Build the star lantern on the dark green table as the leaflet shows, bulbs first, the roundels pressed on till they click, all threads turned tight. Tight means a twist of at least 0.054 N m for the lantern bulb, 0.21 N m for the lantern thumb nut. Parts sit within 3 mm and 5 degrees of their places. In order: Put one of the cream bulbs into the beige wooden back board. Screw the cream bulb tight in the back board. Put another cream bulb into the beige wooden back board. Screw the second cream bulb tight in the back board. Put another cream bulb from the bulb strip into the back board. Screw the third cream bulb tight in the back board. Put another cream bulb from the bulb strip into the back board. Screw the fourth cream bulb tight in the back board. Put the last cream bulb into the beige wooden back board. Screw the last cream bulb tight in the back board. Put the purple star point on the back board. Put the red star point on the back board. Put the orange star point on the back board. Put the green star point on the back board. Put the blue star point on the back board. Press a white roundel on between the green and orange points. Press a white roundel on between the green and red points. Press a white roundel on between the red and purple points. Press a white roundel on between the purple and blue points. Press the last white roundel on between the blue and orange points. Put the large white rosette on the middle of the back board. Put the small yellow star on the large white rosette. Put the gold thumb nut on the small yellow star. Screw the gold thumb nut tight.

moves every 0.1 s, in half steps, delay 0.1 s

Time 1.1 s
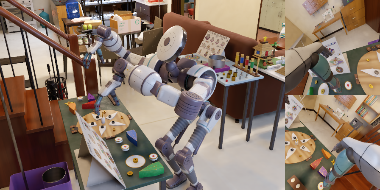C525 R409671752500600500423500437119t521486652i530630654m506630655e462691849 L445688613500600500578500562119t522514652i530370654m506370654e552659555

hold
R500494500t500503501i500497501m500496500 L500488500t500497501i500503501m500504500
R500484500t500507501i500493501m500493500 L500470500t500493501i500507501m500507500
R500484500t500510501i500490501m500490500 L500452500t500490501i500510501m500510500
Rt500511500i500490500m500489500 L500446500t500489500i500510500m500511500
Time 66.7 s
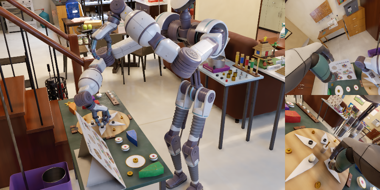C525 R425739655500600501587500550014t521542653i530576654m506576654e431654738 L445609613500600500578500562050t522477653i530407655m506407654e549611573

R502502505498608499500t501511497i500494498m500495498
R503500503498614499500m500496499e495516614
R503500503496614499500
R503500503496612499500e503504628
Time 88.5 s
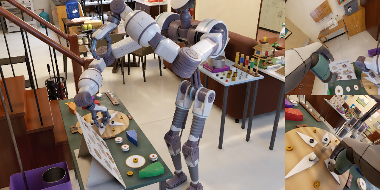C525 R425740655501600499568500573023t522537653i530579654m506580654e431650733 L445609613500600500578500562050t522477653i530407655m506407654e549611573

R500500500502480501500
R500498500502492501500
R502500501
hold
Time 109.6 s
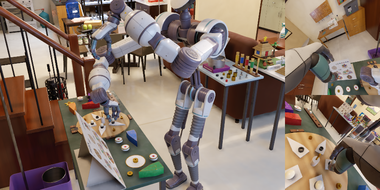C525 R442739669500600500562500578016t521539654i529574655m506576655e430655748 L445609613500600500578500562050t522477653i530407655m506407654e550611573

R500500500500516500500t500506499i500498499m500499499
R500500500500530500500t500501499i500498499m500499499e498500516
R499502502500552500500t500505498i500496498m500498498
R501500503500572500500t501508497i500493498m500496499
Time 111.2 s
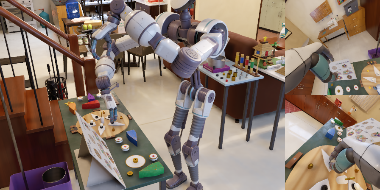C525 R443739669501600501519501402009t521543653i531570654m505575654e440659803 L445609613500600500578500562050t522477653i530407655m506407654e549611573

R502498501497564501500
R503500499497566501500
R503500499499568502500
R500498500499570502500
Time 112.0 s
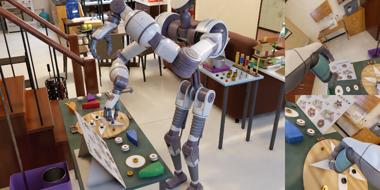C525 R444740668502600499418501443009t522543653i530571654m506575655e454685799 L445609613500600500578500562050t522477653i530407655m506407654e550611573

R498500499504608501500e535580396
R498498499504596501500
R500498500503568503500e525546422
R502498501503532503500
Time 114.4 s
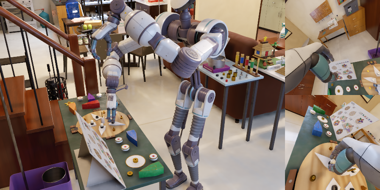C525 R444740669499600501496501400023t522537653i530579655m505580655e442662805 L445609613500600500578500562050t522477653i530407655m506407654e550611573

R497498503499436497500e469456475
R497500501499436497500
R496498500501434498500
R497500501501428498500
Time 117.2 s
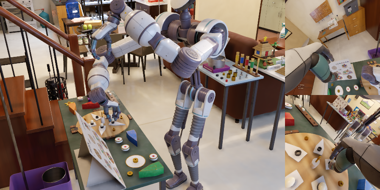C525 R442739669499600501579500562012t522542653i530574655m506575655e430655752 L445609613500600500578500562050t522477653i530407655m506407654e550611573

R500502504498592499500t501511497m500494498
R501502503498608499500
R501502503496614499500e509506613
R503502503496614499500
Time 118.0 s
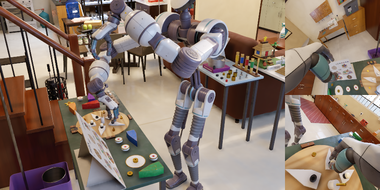C525 R443739670499600502566502425010t521543653i530572655m505574655e434655792 L445609613500600500578500562050t522477653i530407655m506407654e550611573

R502500501496570499500
R504500501496566499500
R504500501496564500500e528528548
R504500501497564501500e539552543
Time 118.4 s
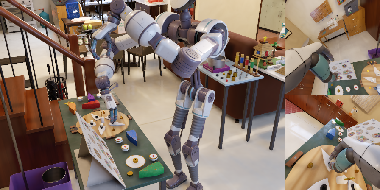C525 R443740669500600501522501402010t521543653i530572655m505574655e438656802 L445609613500600500578500562050t522477653i530407655m506407654e550611573

R502500501497564501500
R502500501499566502500t503511497
R503500499499570502500
R501500498499572502500
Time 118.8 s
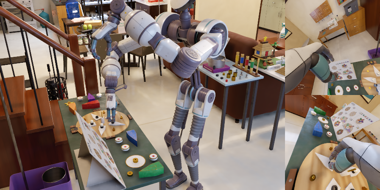C525 R444740669501600501473501404010t522543653i530573655m505574655e445666806 L445609613500600500578500562050t522477653i530407655m506407654e549611573

R501500498499580502500
R501500498499594502500
R499500497499604502500e544596438
R499500497501610503500
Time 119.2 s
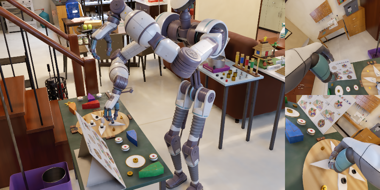C525 R443740668502600499419501441010t523543653i531573655m505574655e453683800 L445609613500600500578500562050t522477653i530407655m506407654e549611573

R499500497504608501500e536584394
R499500497504598501500t499510497i499492497e529566393
R501500498503572503500
R502500501503536503500
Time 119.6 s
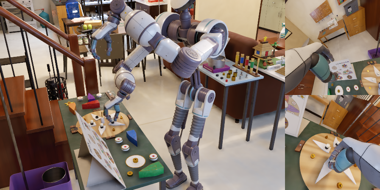C525 R443740668501600498400501506010t523543653i530573655m505573655e460698781 L445609613500600500578500562050t522477653i530407655m506407654e550611573

hold
R500498500504500501500t500509497i499493498m501496498
Rt500510497
Ri499492497
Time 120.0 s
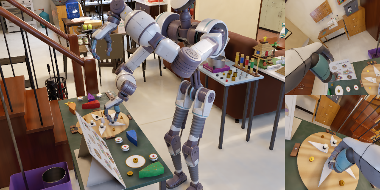C525 R443740668500600500401500510010t523543653i530573655m506573655e461699779 L445609613500600500578500562050t522477653i530407655m506407654e550611573

Rt500506498i500496498m500498499
Rt500501500i500499500m500499500
R502498501500498500500t500499500i500501500m500501500
R502498501500496500500
R500500500500490500500t500499500i500501500m500501500
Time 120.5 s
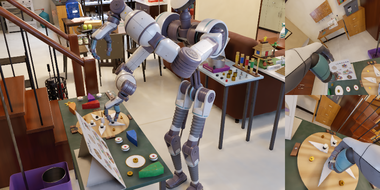C525 R443740668500600500400500509013t523541653i530575655m506575655e461699779 L445609613500600500578500562050t522477653i530407655m506407654e550611573

R500500500500478500500t500499500i500501500m500501500
R501500503500460500500t500495500i500504500m500505500e476466544
R501500503500436500500t499494499i500506499m500506499
R503500503500412500500t499496500i500504500
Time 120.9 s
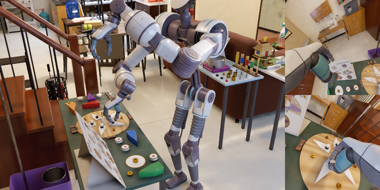C525 R443740668499600501402500479021t523537653i530578655m506579655e456692787 L445609613500600500578500562050t522477653i530407655m506407654e550611573

R502498505498396499500m500501500e457406597
R502498505496394499500
R500500506497400497500
R500500504497408497500
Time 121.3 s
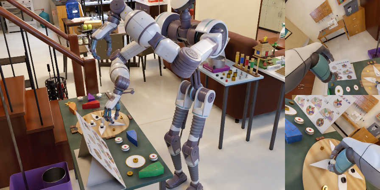C525 R444740669499600502443501418024t522536653i530580655m506580655e448674803 L445609613500600500578500562050t522477653i530407655m506407654e549611573

R497498503497420497500
R497498503497430497500
R497498503499434497500
R497500501499436497500e468450483
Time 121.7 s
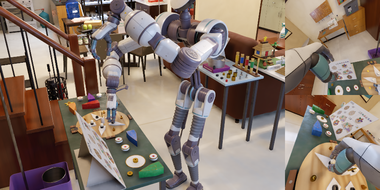C525 R444740670498600501494501400024t522536653i530580655m506580655e442661806 L445609613500600500578500562050t522477653i530407655m506407654e549611573

R496500500499438497500e468452472
R496500500501438498500
R496498500501438498500
R497500501501432496500
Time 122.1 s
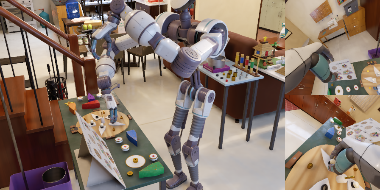C525 R443740670498600500539501408024t522536653i530580655m506580655e436654800 L445609613500600500578500562050t522477653i530407655m506407654e550611573

R498498499501426498500
R497498497501422498500
R497502497503410499500
R497500497504396500500e479508390
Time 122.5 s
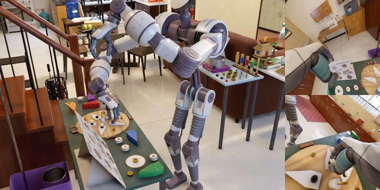C525 R442740670499600499584500446024t522536653i530580655m506580655e434657787 L445609613500600500578500562050t522477653i530407655m506407654e550611573

R498498495504388501500
R498498495504386501500e484496377
R498500495506386502500
R498498495506388502500e491482387
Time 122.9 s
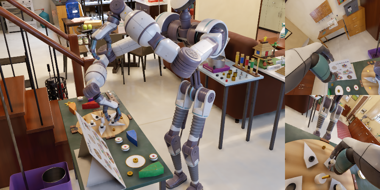C525 R442740669500600498597501526024t522536653i530580655m506580655e430657763 L445609613500600500578500562050t522477653i530407655m506407654e549611573

R500498496506402502500e490470406
R500498496506420502500
R499498497504446501500
R501498498504470501500
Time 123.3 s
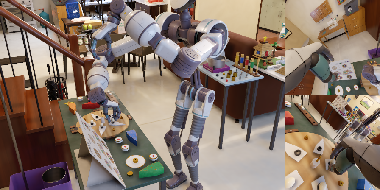C525 R442740669501600499566500575024t522536653i530580655m506580655e429653749 L445609613500600500578500562050t522477653i530407655m506407654e549611573

R500498500501486503500
R500500500501496503500
hold
hold
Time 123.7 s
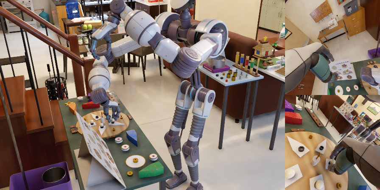C525 R442739669499600500562500579024t522536653i530580655m506580655e429653748 L445609613500600500578500562050t522477653i530407655m506407654e549611573

Rt500502500i500497500m500498500
R500502500t500506500i500494500m500495500
R499502502501504498500i500494500m500495500
R499500502501508498500t499505500i500493500m500494500
R500500500500516500500t499505500i500493500m500498500
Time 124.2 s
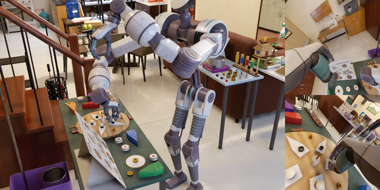C525 R442740669500600500563500578014t522541653i530575655m506576655e429653748 L445609613500600500578500562050t522477653i530407655m506407654e549611573

R500500500499530502500t500501499i500498499e500500517
R499500502500552500500t501505498i499496498m500498498
R499502502498572499500t502510497i499494497m500496498
R503502503498592499500t502512497i499493498m500495498e501512578
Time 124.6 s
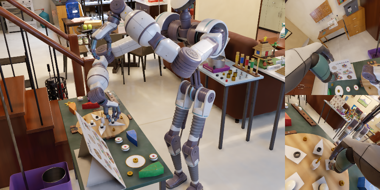C525 R442740669499600501583500556011t521542653i530572655m505575655e430655755 L445609613500600500578500562050t522477653i530407655m506407654e550611573

R502500505496608499500
R502502505496614499500t501510497i500493498m501495498e508506615
R502502505497614497500
R503502503496610499500e516494616
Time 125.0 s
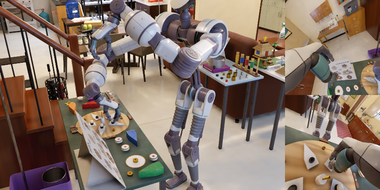C525 R442740669499600501598502481010t522543653i530572655m505575655e431656776 L445609613500600500578500562050t522477653i530407655m506407654e550611573

R503502503496606499500
R501502503494592498500
R502500501494576498500e513484570
R502500501496568500500
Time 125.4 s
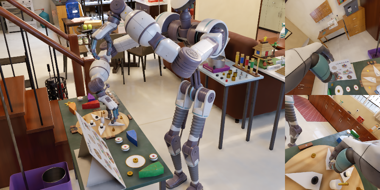C525 R443740670500600501561501421010t522544653i530571655m506576655e434653794 L445609613500600500578500562050t522477653i530407655m506407654e550611573

R502500501497566501500e515496549
R503500499498564499500e526526547
R503500499496562500500e537548543
R502500501497562501500
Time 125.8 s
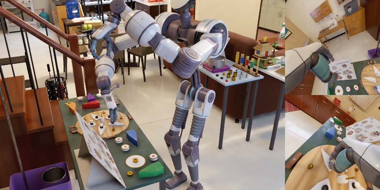C525 R443740669501600501517501401010t522543653i530571655m506575655e439657803 L445609613500600500578500562050t522477653i530407655m506407654e549611573

R502500501499564502500
R500500500499568502500
R500500500499570502500
R500500500499576502500
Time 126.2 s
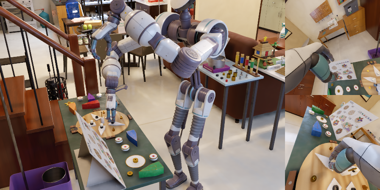C525 R444740669501600501469501405010t522544653i530571655m506576655e445667806 L445609613500600500578500562050t522477653i530407655m506407654e550611573

R498500499499588502500
R498500499499600502500e538590446
R496500499501610503500
R496500499504612501500e538592399
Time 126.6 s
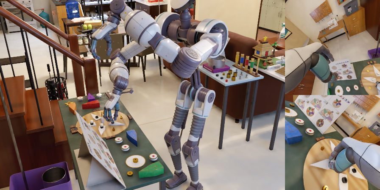C525 R444740668502600499417501444010t523544653i530572655m506575655e453685796 L445609613500600500578500562050t522477653i530407655m506407654e549611573

R498500499504600501500e531570396
R500500500503580503500
R499500502503546503500
R501498503504516501500
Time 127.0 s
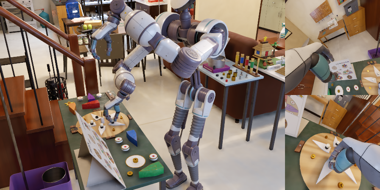C525 R443741667501600498400501507009t523544653i530571655m506575655e459697780 L445609613500600500578500562050t522477653i530407655m506407654e550611573

R501498503504504501500
hold
hold
R501498503502498501500t499506498i499495498m500496498
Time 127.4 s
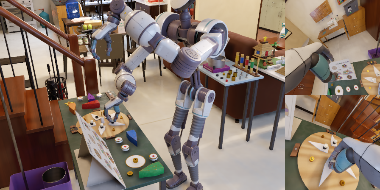C525 R443740668500600499401500511009t523543653i530571655m506575655e460698779 L445609613500600500578500562050t522477653i530407655m506407654e550611573

Rt500502500i500499500m500499500
R500498504502498501500t500499500i500501500m500501500
R500498504500494500500
R501500503500482500500t500499500i500501500m500501500e486482520
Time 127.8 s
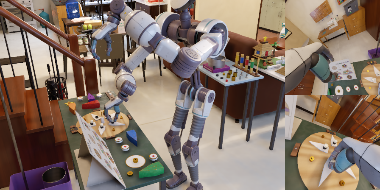C525 R443740668500600500400500509012t523542653i531573655m506576655e459697779 L445609613500600500578500562050t522477653i530407655m506407654e550611573

R501500503500468500500i500501500m500501500
R501500503500444500500t499497500i500503500m500504500
R502500505500420500500t499494500i500507500m500505500
R502500505500402500500t498494500i499507500m500503500e459412593
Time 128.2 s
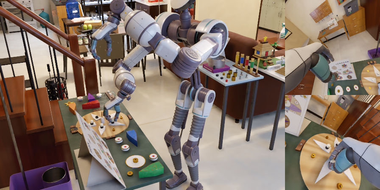C525 R443741668500600500403500478016t523540653i531575655m506578655e454688790 L445609613500600500578500562050t522477653i530407655m506407654e550611573

R504500506500392500500t499497500i499504500
R502498505498396499500t499500500
R500498504497404497500m500499500
R499498504497414497500
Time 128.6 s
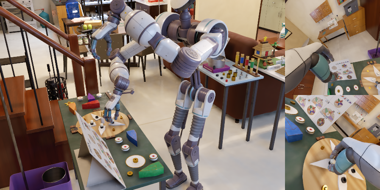C525 R444741669499600502444501417024t522536653i530580655m506580655e446670804 L445609613500600500578500562050t522477653i530407655m506407654e550611573

R496498505497424497500i500499500
R497500503497432497500e468440498
R497500503499436497500
R497500503501436498500e470454477
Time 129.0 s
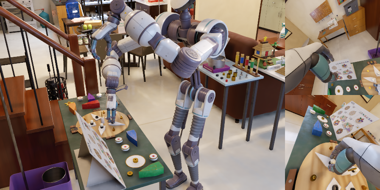C525 R443741669499600501495501400023t521536653i530580655m506580655e440658804 L445609613500600500578500562050t522477653i530407655m506407654e549611573

R497498501501436498500
R496498499499438497500
R497500501501436498500
R497500501501428498500
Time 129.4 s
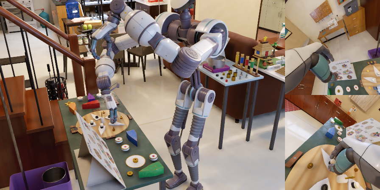C525 R443740670499600500540500408023t521536653i530580655m506580655e435654798 L445609613500600500578500562050t522477653i530407655m506407654e549611573

R498498499501422498500e480498436
R496500499503414499500
R495500496502400501500e478504399
R499502497503390499500
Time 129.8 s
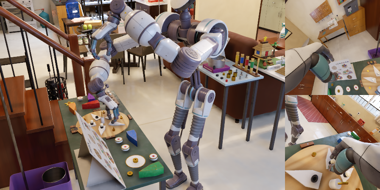C525 R442740670499600499585500447023t521536653i530580655m506580655e432655782 L445609613500600500578500562050t522477653i530407655m506407654e550611573

R497498497504386501500e483500379
R496498494504386501500
R498500495504386501500e493488383
R500500496506394502500
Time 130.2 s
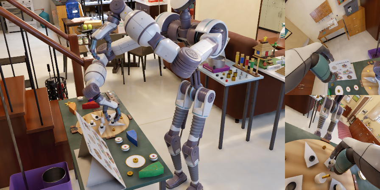C525 R441740669501600498596500527023t521536653i530580655m506580655e429654759 L445609613500600500578500562050t522477653i530407655m506407654e549611573

R500496496505410504500
R501498496504434501500
R501500498504460501500
R498500499503482503500
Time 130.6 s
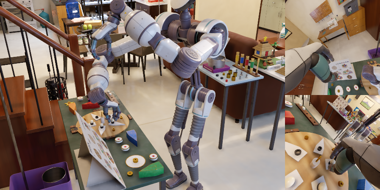C525 R442740669501600499565500576023t521536653i530580655m506580655e429652748 L445609613500600500578500562050t522477653i530407655m506407654e549611573

R499500502501494503500
hold
hold
hold
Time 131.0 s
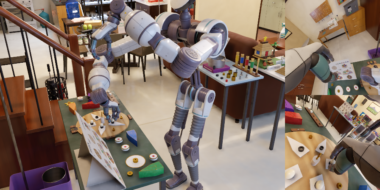C525 R441740669500600500562500579023t521536653i530580655m506580655e429652748 L445609613500600500578500562050t522477653i530407655m506407654e549611573

Rt500503500i500495500m500496500
Rt500505500i500493500m500494500
R500502500500504500500i500493499
R500502500500508500500t500504500i500493499m500494499
R500500500501516498500t500504500i500498499m500500499e500498506
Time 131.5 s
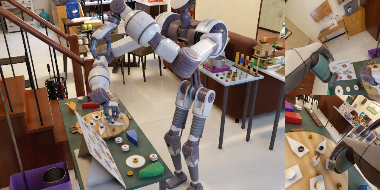C525 R442740669500600500563500578014t522540653i530574655m506575655e429652748 L445609613500600500578500562050t522477653i530407655m506407654e549611573

R498500499500528500500t500505499i500495499m500497499
R499500502498550499500t501512496i500492497m500496498
R500502504498572499500t502517494i500487495m501492497e499512556
R500502504498592499500
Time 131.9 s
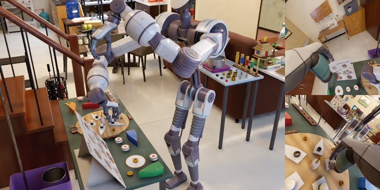C525 R442740669500600500583500556011t521542653i530571654m505574655e429654755 L445609613500600500578500562050t522477653i530407655m506407654e550611573

R501500503498604499500t502517495e504510594
R503500503498610499500i499490497
R503500503496610499500m500492497e510500616
R503500503496610499500
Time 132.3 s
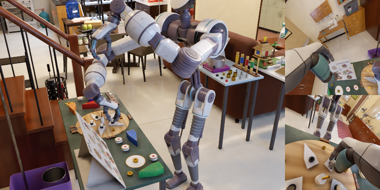C525 R442740669499600502599502483009t521543653i531570654m506574654e430655775 L445609613500600500578500562050t522477653i530407655m506407654e550611573

R503500503496608499500e518488611
R501500503494594498500
R501500503494580500500
R501502503496572500500e511484558
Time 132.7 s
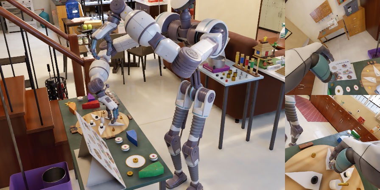C525 R443740669500600501562501421009t521543653i531570654m505574655e434653794 L445608613500600500578500562050t522477653i530407655m506407654e550611573

R502500501498568499500
R502500501498564499500e525520546
R502500501497562501500e538550545
R503500503497564501500
